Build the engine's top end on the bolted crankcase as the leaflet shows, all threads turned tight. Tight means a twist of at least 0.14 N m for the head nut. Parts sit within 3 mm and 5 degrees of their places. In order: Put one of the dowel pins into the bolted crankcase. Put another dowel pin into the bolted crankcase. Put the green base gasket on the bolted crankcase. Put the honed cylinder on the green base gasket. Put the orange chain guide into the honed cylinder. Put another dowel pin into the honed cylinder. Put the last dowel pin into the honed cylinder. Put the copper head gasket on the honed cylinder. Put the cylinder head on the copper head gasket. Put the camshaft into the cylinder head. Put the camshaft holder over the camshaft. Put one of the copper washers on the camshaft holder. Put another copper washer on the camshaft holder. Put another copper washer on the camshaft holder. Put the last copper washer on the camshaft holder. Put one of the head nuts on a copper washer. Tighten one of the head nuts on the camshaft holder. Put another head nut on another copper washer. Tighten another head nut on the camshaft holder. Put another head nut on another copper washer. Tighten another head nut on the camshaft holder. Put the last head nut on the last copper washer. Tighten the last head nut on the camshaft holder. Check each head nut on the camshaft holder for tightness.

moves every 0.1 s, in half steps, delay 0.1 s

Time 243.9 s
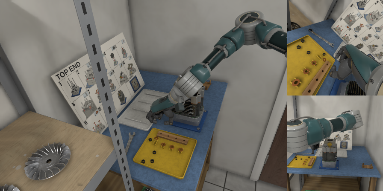C534 R504644405496600501404496529015t517525606i518567607m506544574r490540566l479539559e595565439

R492532497502524501500t500499500i499500500m500499500r501500500l500499500
R493526496502520501500t500503500i500497500m500500499r500500499l500500499
R495520497502516501500t500500501i499503502m500500502r500500501l500500501
R498510496502510501500
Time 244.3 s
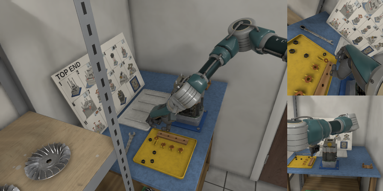C534 R502651405496600502411495546011t517528606i518564607m506543573r491540565l479539559e589571437

R501506498
Ri500501500
R501500498500500500500
hold
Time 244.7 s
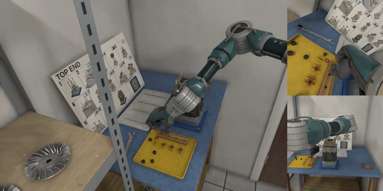C534 R501653405495600503413495549012t517528606i517566608m506544574r490540566l479539559e587572436

hold
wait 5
R492508487
R485518476
R485518476
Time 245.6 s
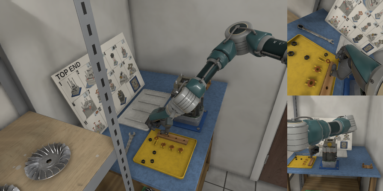C534 R500654403495600503413495550012t517528606i517566608m506544574r490540566l479539559e586573435

R491512484
R496508492
R501508496
R502510497
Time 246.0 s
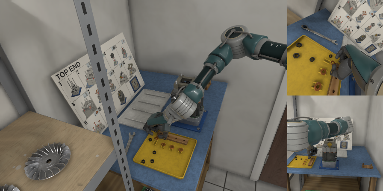C534 R498657401495600503413495550012t517528606i517566608m506544574r490540566l479539559e582575433

R502510497e495504497
R499510497e494500498
R499508497
R501506498
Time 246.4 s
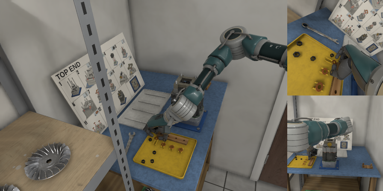C534 R498659401495600503413494550012t517528606i517566607m506544574r490540566l479539559e582576433

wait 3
R502500497
R504498498
R504498498
R505498496
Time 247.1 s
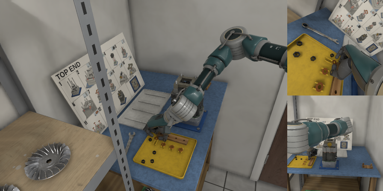C534 R498659401495600503413494550012t517528606i517566608m506544574r490540566l479539559e582576433

R503500495
R502502497
R502504497
hold
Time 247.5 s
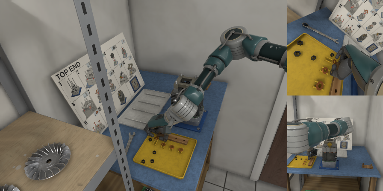C534 R499659400495600503413495550012t517528606i517566608m506544574r490540566l479539559e582576433

hold
R501504498i500499500
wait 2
R501502498t501505500i501495500
hold
R501500498i500495500
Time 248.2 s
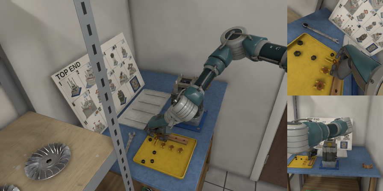C534 R499660400495600503413494550010t517529606i518565608m506544574r490540566l479539559e582576433

Rt500502500i500495500
Ri501495500
Rt500498499i501499499m500500499r500500499
R501496496i500500499m500500498r500500498l500500499
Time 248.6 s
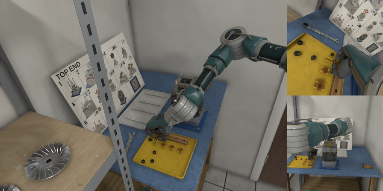C534 R499660400495600503413495550005t518532607i518560609m506544574r490540566l479539559e582576433

R499494497t500502499i500498499m500500497l500500498
R499488497m500500497r500501498
R501484498l501500498
R501480498i500499500m500500503r500500502l501500502
